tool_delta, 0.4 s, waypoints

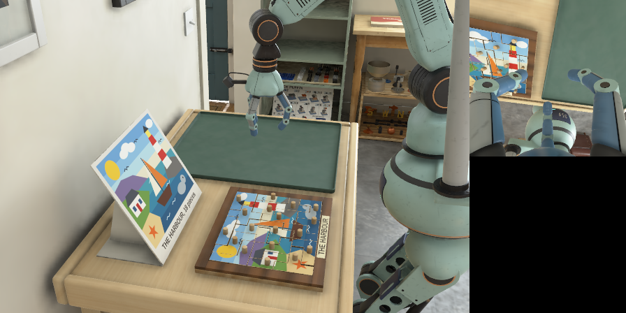R 69 539 1161, 0 100 0, 54 0 84, 74, tips 0 -45 146, 39 22 147, -39 22 147. Base. Camera 729, 0 48 88, 100 1 0

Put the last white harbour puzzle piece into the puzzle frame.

done
